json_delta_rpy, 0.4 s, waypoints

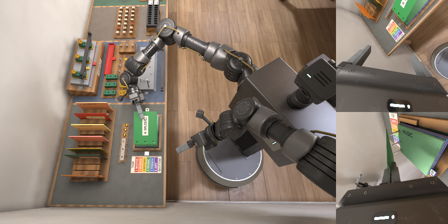R 520 -376 121, 19 93 -32, -19 -28 -94, 1. L 431 -96 285, 59 -19 -78, -79 1 -61, 110. Base. Camera 575 22 1063, -18 -34 -92, -85 53 -3

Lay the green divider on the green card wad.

{"right": {"position": {"x": 0.3, "y": -0.1, "z": -30.5}, "rotation": {"roll": 0.0, "pitch": 0.0, "yaw": 0.5}, "grip": 0.00}, "left": {"position": {"x": 0.1, "y": 0.0, "z": 0.0}}}
